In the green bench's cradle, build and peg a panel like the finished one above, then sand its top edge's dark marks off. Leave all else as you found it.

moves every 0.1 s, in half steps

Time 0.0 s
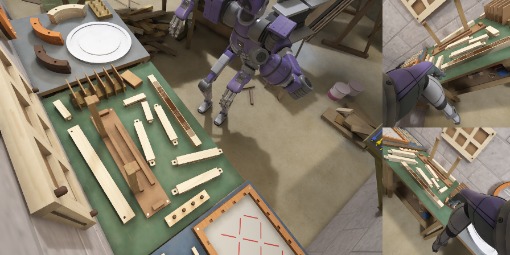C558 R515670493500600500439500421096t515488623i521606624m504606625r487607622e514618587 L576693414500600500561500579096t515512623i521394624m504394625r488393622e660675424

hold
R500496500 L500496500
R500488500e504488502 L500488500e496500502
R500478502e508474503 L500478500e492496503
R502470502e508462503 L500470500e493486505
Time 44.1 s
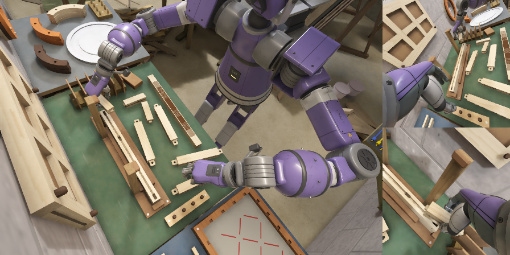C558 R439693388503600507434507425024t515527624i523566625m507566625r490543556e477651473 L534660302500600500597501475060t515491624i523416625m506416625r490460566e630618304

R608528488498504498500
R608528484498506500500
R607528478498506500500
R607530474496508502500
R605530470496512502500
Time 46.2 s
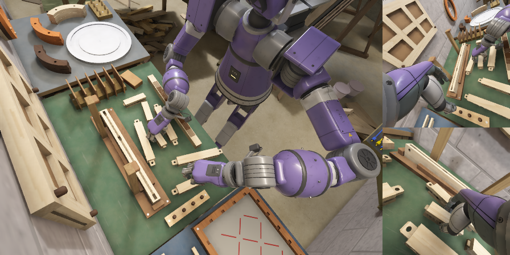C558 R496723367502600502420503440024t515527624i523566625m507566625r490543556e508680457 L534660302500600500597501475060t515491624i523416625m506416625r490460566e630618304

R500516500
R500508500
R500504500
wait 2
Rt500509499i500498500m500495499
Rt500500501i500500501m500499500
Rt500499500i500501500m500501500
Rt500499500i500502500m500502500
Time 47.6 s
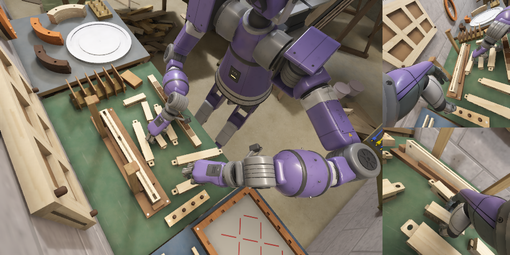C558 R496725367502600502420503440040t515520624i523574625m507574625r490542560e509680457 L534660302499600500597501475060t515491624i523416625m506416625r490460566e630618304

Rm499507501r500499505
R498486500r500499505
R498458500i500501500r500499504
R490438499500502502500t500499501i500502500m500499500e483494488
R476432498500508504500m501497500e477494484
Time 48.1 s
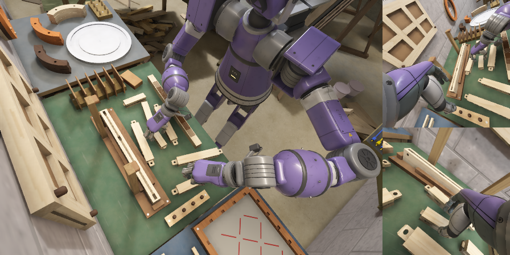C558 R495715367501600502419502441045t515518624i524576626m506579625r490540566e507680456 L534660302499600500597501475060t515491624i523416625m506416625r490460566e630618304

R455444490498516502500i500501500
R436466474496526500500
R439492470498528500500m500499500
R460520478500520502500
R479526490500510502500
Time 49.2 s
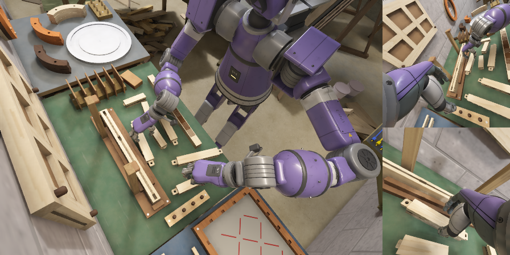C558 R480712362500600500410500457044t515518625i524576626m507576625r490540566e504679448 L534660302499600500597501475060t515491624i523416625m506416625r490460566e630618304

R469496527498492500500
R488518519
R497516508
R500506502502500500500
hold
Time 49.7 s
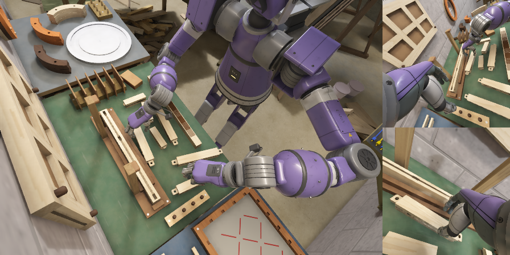C558 R476713367500600500411500454044t515518625i524576626m507576625r490540566e502678453 L534660302499600500597501475060t515491624i523416625m506416625r490460566e630618304

hold
R500524500e499498506
R500546500e505502507
R500552502e509504507
R502546500
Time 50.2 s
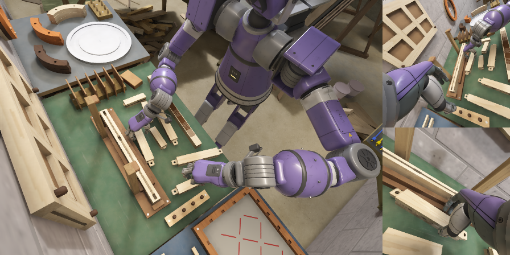C558 R476721367500600500411500454044t515518625i524576626m507576625r490540566e503678454 L534660302500600500597500475060t515491624i523416625m506416625r490460566e630618304

R500526500
R500512500
hold
Rt500504499i500497500m500497500
Rt500506499i500495500m500495500
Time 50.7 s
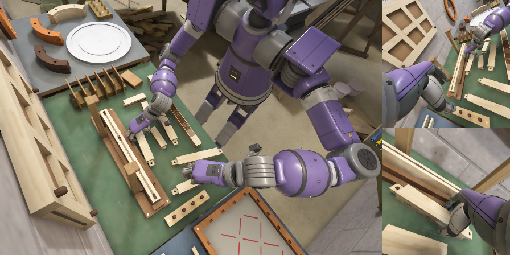C558 R476724367500600500411500454040t515519625i524575625m506574625r490540566e504679454 L534660302499600500597501475060t515491624i523416625m506416625r490460566e630618304

R500500500i500495500m500495500
Rt500504500i500495500m500495500
Rt500503500i500495500m500495500
Rt500498500i500494500m500499500
Rt502516496i499492498m500493497r500500499
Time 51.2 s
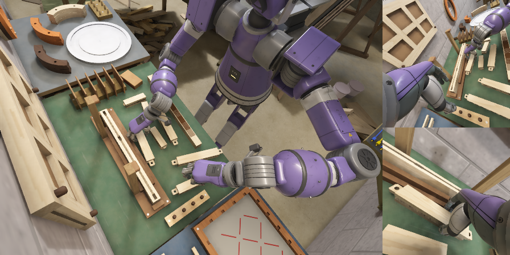C558 R476724367500600500411500454033t515521624i524568626m506569626r490540566e504679454 L534660302499600500597501475060t515491624i523416625m506416625r490460566e630618304

Rt504534488i498485495m499486494r500500497
Rt506547479i497480492m499479491
Rt506544480i497479492m499479491r500500497
Ri497477492m499477490r500500497
hold
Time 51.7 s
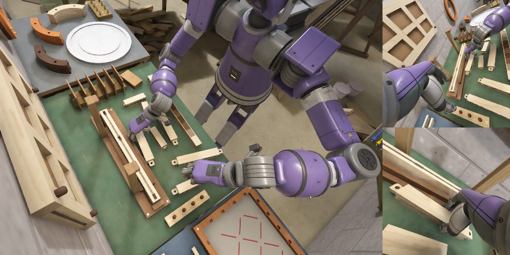C558 R476724367500600500411500454027t515526624i524568625m507568625r490540561e504679454 L534660302499600500597501475060t515491624i523416625m506416625r490460566e630618304

Rr500500497
R500496500500500502500
R500474500500498502500r500501497
R498450502502496504500
R486440505505488513500
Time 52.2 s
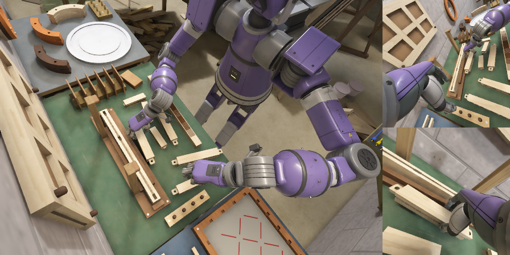C558 R475717367497600501412498452027t515526624i524568625m507568625r490541558e502678454 L534660302499600500597501475060t515491624i523416625m506416625r490460566e630618304

R473444510508478521500r500501498
R465450513508474523500
R460456514510474523500
R458460514510472523500e455466528
R460464516508472523500e457462534
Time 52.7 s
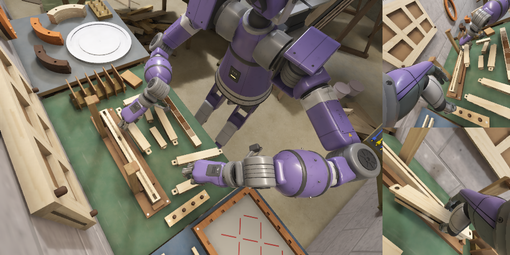C558 R464705371474596506429485431027t515526624i524568625m507568625r490542556e492671460 L534660302500600500597501475060t515491624i523416625m506416625r490460566e630618304

R458464518506472523500
R460466518506474523500
R462468519506474525500
R464470519504474524500
R466472521504472524500
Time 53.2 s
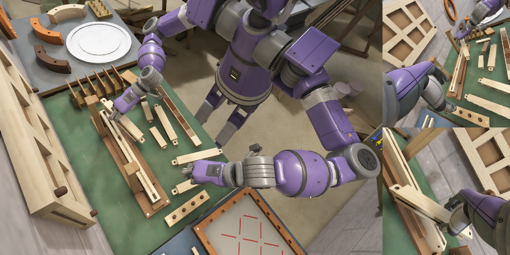C558 R453696376452588501453475415027t515526624i524568625m507568625r490542556e484660470 L534660302499600500597501475060t515491624i523416625m506416625r490460566e630618304

R470474519502474524500
R474474520500474526500
R476476520500474526500
R478478520500474526500
R480478518498474526500
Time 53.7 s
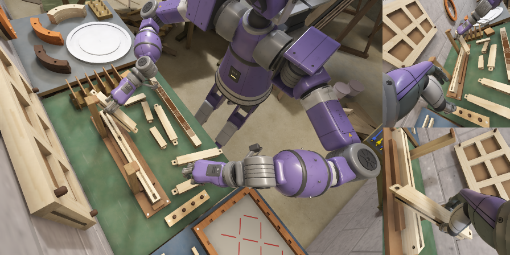C558 R446689380434574487482468407027t515526624i524568625m507568625r490542556e481649483 L534660302499600500597501475060t515491624i523416625m506416625r490460566e630618304

R482480518498474526500
R484480519498476526500
R486482517497478528500
R489482515499478530500
R489480515499478530500
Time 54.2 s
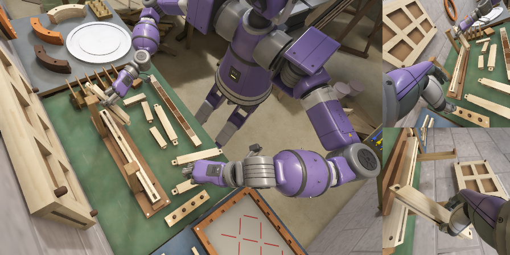C558 R441683384421554470512466407027t515526624i524568625m507568625r490542556e482640492 L534660302499600500597501475060t515491624i523416625m506416625r490460566e630618304

R489480515499478530500e506478521
R489482513501480532500
R491480511503482532500
R491480511503484532500
R489480511503484534500
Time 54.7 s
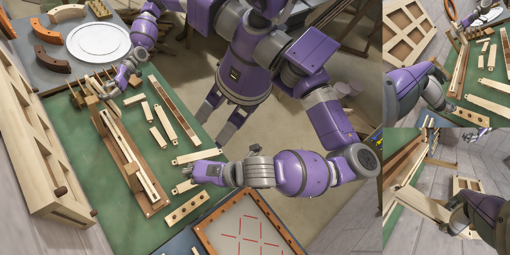C558 R438676387416530456538475411027t515526624i524568625m507568625r490542556e484636496 L534660302499600500597501475060t515491624i523416625m506416625r490460566e630618304

R491482509505486535500
R491482507505486535500
R489484507505486533500
R491490507507486533500
R494498503505486531500
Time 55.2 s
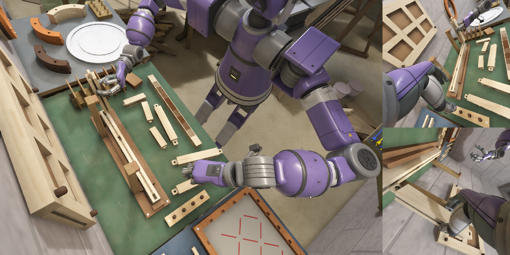C558 R436672389417506445554494416027t515526624i524568625m507568625r490542556e483632497 L534660302499600500597501475060t515491624i523416625m506416625r490460566e630618304

R496506504504488524500
R498506502503494514500
hold
hold
R500498500
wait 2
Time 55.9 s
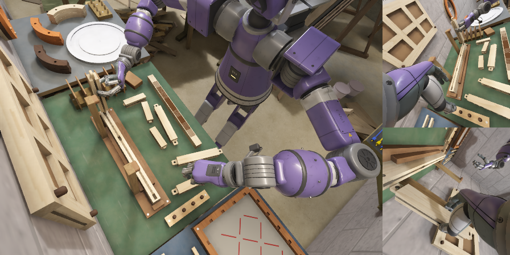C558 R436672389418500442558500418027t515526624i524568625m507568625r490542556e482632497 L534660302499600500597501475060t515491624i523416625m506416625r490460566e630618304

R498508500500496500500t504543480r500501500
R496516500500492502500
R496520498
R500518498500498500500
R500518500
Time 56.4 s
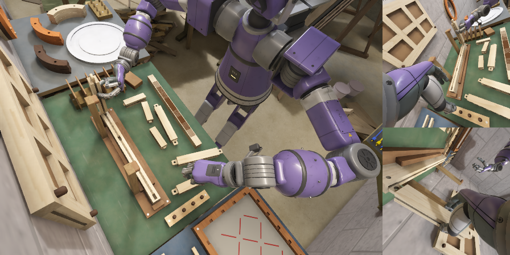C558 R435676388421498439561500421027t514526624i524568625m507569625r490543556e482634495 L534660302499600500597501475060t515491624i523416625m506416625r490460566e630618304

R500522502
R500522502
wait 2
Rt509542480
hold
R499526506
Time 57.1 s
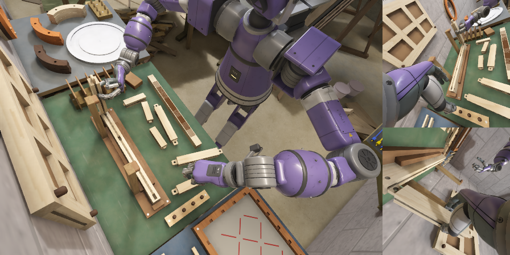C558 R435676388421497439561499421027t512527623i523568625m507569625r490543556e482636494 L535660302499600500597501475060t515491624i523416625m506416625r490460566e630618304

R499532508
R497540508
R497546510
R497550512
R497552512
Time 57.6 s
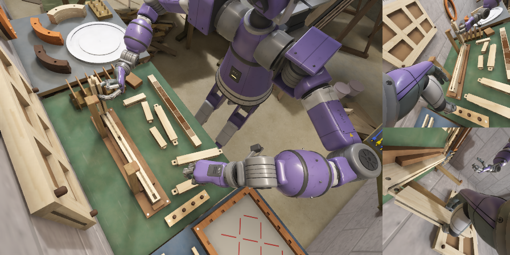C558 R436678388421495438562498421027t507527623i522568625m506570625r490543556e482638493 L535660302499600500597501475060t515491624i523416625m506416625r490460566e630618304

R497550512
Rt514542480m499476489
hold
hold
R497530512
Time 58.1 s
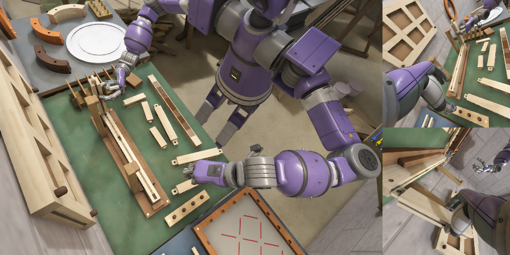C558 R435679388421495439562498421026t502528622i522568625m504570626r490543556e482639493 L535660302499600500597501475060t515491624i523416625m506416625r490460566e630618304

R497520512
R497508512
R497500510
R499492506
R500484502
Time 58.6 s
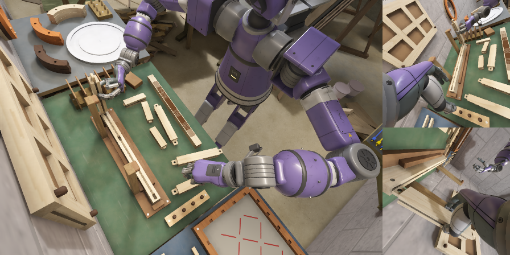C558 R435678389421499439561500421027t507527623i523568625m505569625r490543556e482635495 L534660302499600500597501475060t515491624i523416625m506416625r490460566e630618304

R500484500t512542480m500477490
hold
hold
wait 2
R502502500
Rt510542480
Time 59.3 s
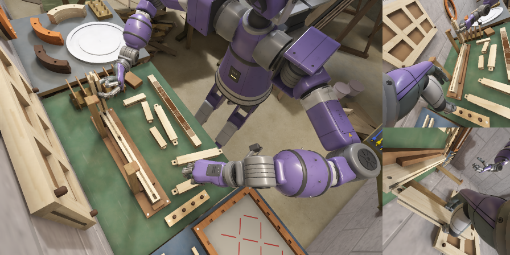C558 R435676389421499439561500421027t507527623i524568625m506569625r490543556e481633495 L534660302499600500597501475060t515491624i523416625m506416625r490460566e630618304

R500506500496496498500
R500510500494494497500
R500514498496494500500
R500520498
R500520500
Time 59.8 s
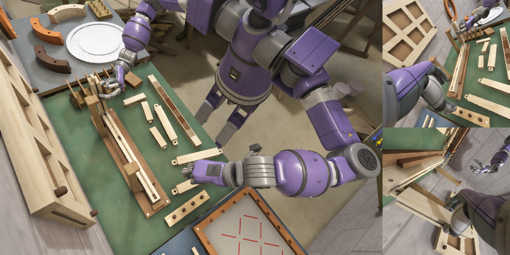C558 R435678388423497436564497423026t505527622i523568625m506569625r490543556e481635494 L534660302499600500597501475060t515491624i523416625m506416625r490460566e630618304

R502524502500500498500
R500524502
hold
hold
Rt517541481
R499520508
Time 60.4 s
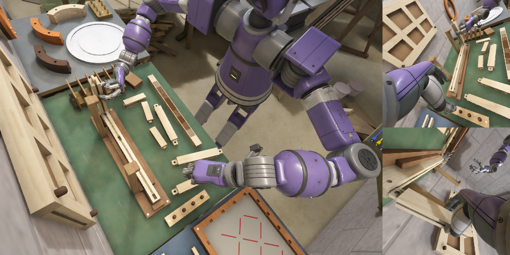C558 R436679388424496436564496424026t503528622i523568625m505570625r490543556e481637493 L535660302499600500597501475060t515491624i523416625m506416625r490460566e630618304

R497510508
R497500506
R500490504
R500484504
R500484502
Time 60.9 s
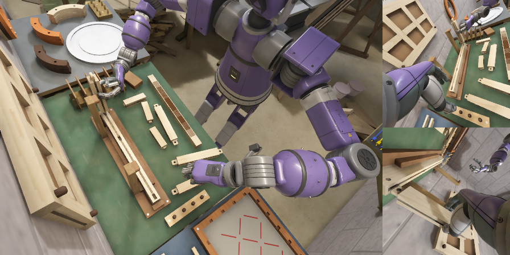C558 R435676389423498436564497423027t507527623i524568625m506569625r490543556e481634494 L534660302499600500597501475060t515491624i523416625m506416625r490460566e630618304

Rt511542480
hold
hold
hold
R498512498498500502500
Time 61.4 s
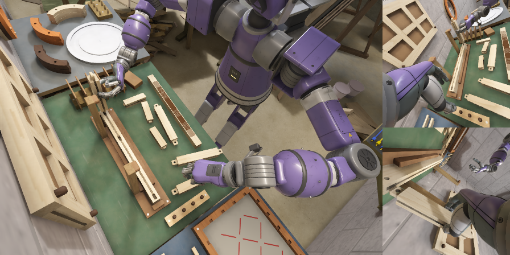C558 R435676389423498436564497423027t506527623i524568625m506569625r490543556e481633495 L534660302499600500597501475060t515491624i523416625m506416625r490460566e630618304

R498522498
R500526500498500500500
R500524500
R502524502
R500522504
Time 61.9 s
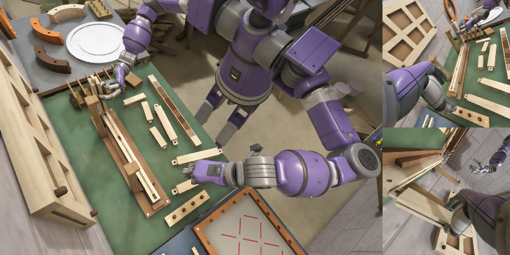C558 R435679388424495436564495424026t503528622i523568625m505570626r490543556e481637493 L535660302499600500597501475060t515491624i523416625m506416625r490460566e630618304

hold
hold
R499528506
R499534508
R497540508
R497548510
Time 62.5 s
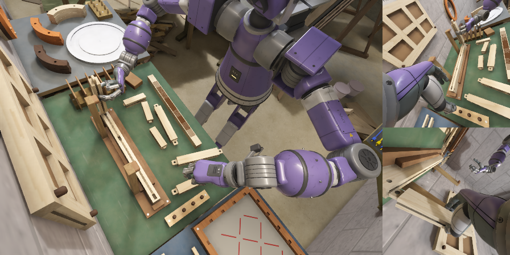C558 R435679388424493436565494424026t501529621i522568625m504570626r490543556e482639492 L535660302499600500597501475060t515491624i523416625m506416625r490460566e630618304

R497554512
R499556514
R499554514
hold
hold
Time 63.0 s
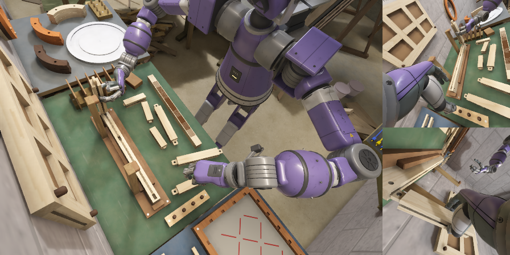C558 R436681387424494436565495424025t496530620i522568625m504571626r490543556e482640491 L535660302499600500597501475060t515491624i523416625m506416625r490460566e630618304

R497550516
R497548516
R497540516
R497532516
R497524514
R497516512
R499508510
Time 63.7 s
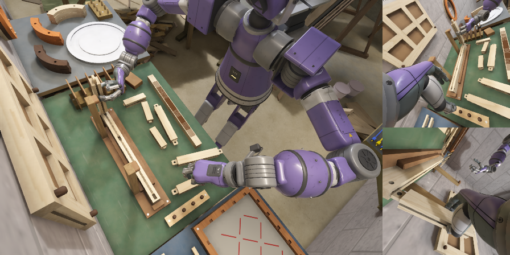C558 R435680388423495436564494424025t498529621i523568625m505570626r490543556e482638492 L535660302499600500597501475060t515491624i523416625m506416625r490460566e630618304

R499500508
R499494506
R500488504
Re504496504
R500496500
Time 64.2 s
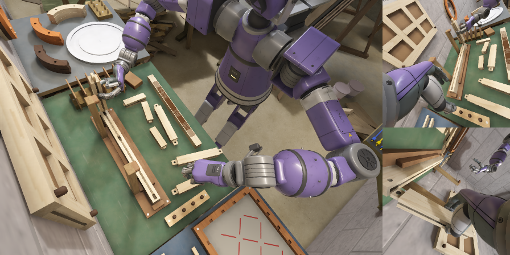C558 R435678389423497436564496423025t501529621i524568625m506570626r490543556e481635494 L534660302499600500597501475060t515491624i523416625m506416625r490460566e630618304

hold
hold
hold
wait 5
R500502500496498498500
R498504500492496495500
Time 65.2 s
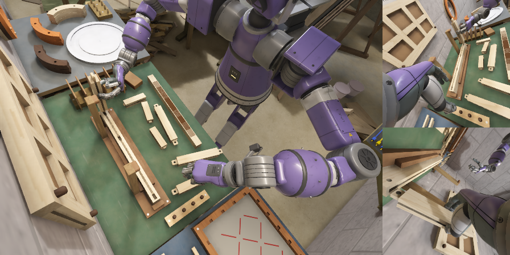C558 R435678389424496435565494424025t501529621i524568625m506570626r490543556e482636494 L534660302499600500597501475060t515491624i523416625m506416625r490460566e630618304

R498504500492494495500
R500502500492494495500
hold
Rt516540482
hold
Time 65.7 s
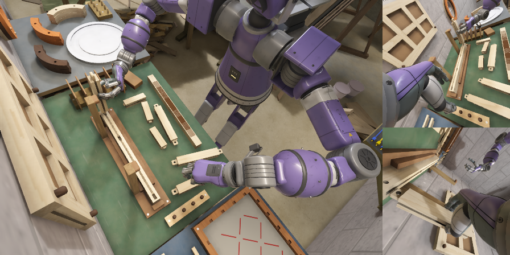C558 R435678389426496433567489427025t501529621i524568625m506570626r490543556e481637493 L534660302499600500597501475060t515491624i523416625m506416625r490460566e630618304

hold
hold
R498508498
R498514498500500498500
R498516498
R500516500
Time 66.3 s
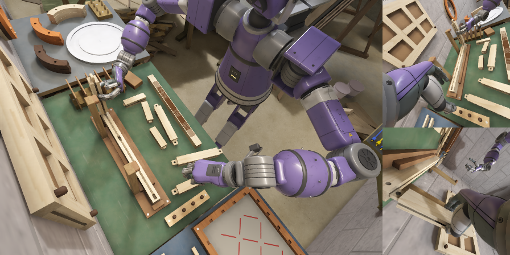C558 R435680388426497433567489426025t500529621i524568625m506570626r490543556e481638492 L534660302499600500597501475060t515491624i523416625m506416625r490460566e630618304

R500514502
hold
hold
R502512502494500499500
hold
R502516502494500499500
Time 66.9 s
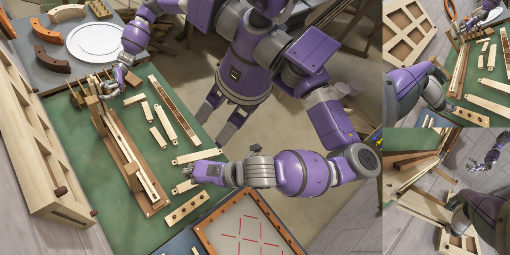C558 R435680388426498433567489426025t499529621i524568625m506570626r490543556e481638492 L534660302499600500597501475060t515491624i523416625m506416625r490460566e630618304

R500518504
hold
R500518504t519540482i497477491
hold
hold
R501512508488500503500
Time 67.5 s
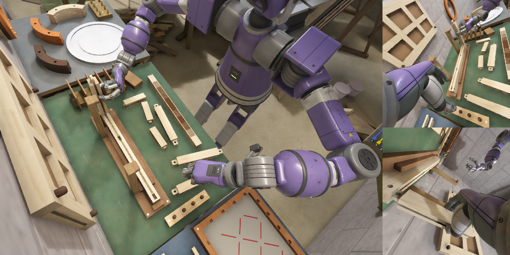C558 R435681388426499433566489426025t500529621i524568625m506570626r490543556e481638492 L535660302499600500597501475060t515491624i523416625m506416625r490460566e630618304

R501510510486500503500
R499514508
R499516506486500503500
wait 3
R500512504490500503500
R500508502494500501500
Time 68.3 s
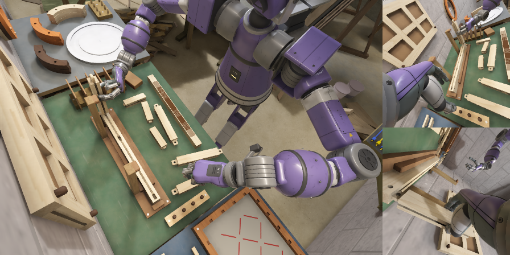C558 R435681389425499434566488426025t500529621i524568625m506570626r490543556e481638492 L534660302499600500597501475060t515491624i523416625m506416625r490460566e630618304

R500504502496500502500
R502500502498500500500t514531489i498482494m500482492
R502500500500500500500t505511498i499494499m500493498
R500500500t499500500i500501500m499500500
Rt499499500i499501500m499501500
